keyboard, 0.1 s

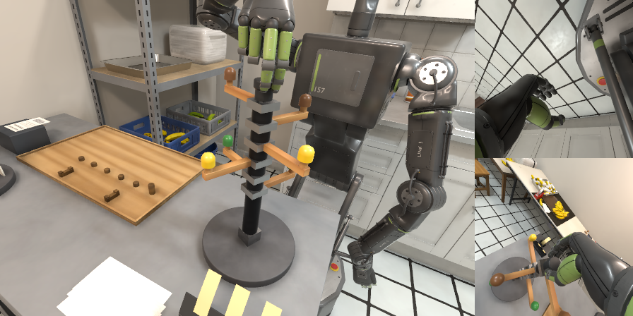R 59 88 395, -1 100 -2, -8 -2 -100, 27, tips 15 24 124, 23 63 125, 6 69 125, -10 40 61, -21 40 55. L 572 866 621, 57 49 65, -2 -79 61, 50, tips 15 -14 125, 21 -79 126, 4 -80 125, -12 -80 122, -28 -82 109. Base. Camera 1327, 4 51 86, 100 -7 0

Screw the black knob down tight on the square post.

R> e10 x15 thumb 0 2 -1 index 0 -1 0 ring 0 0 -1 L> x1
